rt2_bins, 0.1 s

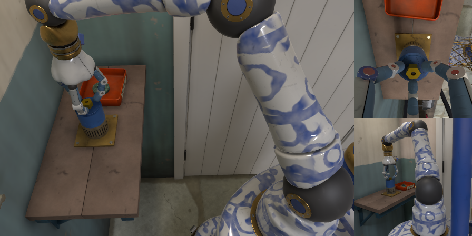R 416 -391 125, -1 0 -100, -69 72 0, 34, tips 0 -25 146, 22 13 146, -22 12 147. Base. Camera 363 114 632, -21 -59 -78, -94 33 1

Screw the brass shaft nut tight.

0 128 128 128 128 128 127 214 128 133 128 124 126 128 132 126 128 128 128 128
